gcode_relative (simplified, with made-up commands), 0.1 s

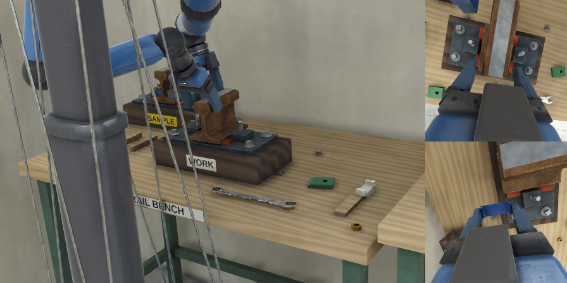R 502 132 171, 0 -32 -95, -100 1 0, 65. L 339 46 194, 53 2 -85, 2 -100 -1, 80. Base. Camera -892 -899 631, 75 57 -33, 58 -81 -8

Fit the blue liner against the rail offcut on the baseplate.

T1 G91 G1 X-8.6 Y-2.6 Z2.2 A0.0 B0.0 C0.0 S56.3
T2 G91 G1 X-13.0 Y10.9 Z10.2 A-0.3 B0.1 C0.0 S80.3
